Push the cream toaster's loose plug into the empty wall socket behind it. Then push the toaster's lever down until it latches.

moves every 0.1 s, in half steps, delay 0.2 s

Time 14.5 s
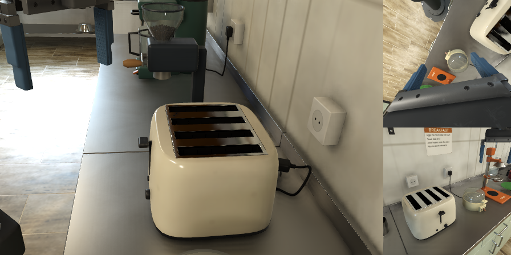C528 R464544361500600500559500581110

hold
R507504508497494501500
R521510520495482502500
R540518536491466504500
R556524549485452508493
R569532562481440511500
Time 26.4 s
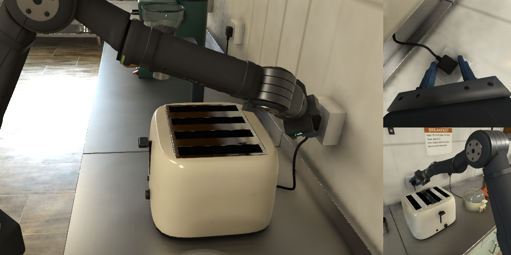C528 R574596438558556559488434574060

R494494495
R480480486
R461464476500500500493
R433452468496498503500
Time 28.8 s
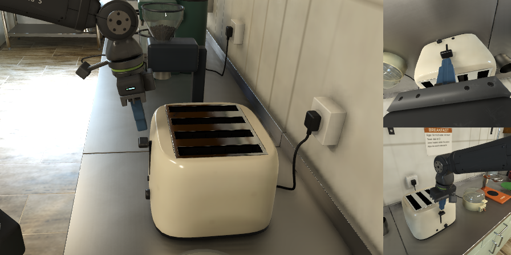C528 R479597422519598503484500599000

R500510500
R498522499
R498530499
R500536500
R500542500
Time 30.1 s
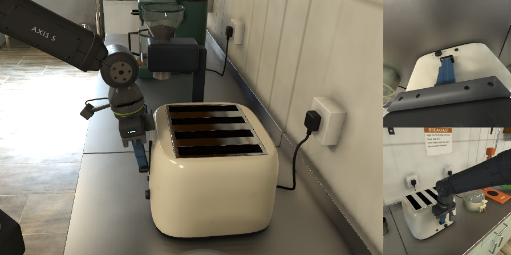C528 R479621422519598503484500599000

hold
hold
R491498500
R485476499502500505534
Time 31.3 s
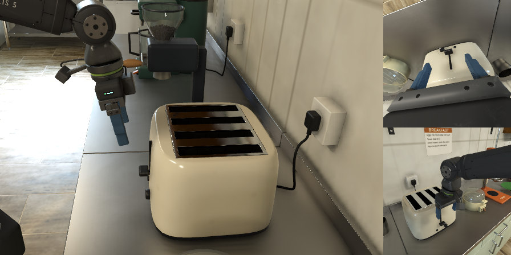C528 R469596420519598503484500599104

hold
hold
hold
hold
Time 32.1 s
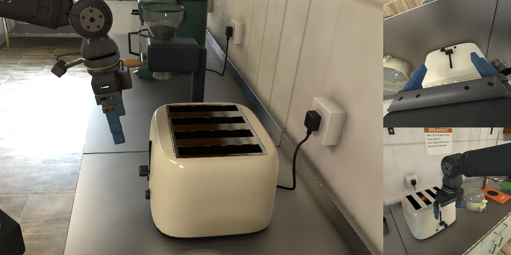C528 R468595420519598503484500599110

hold
hold
hold
hold
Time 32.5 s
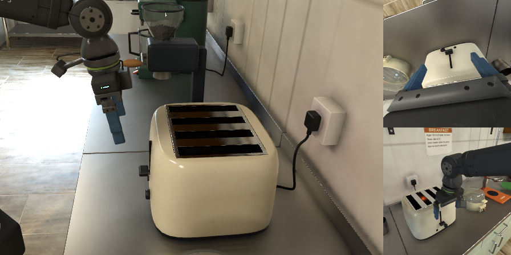C528 R468595420519598503484500599110

done
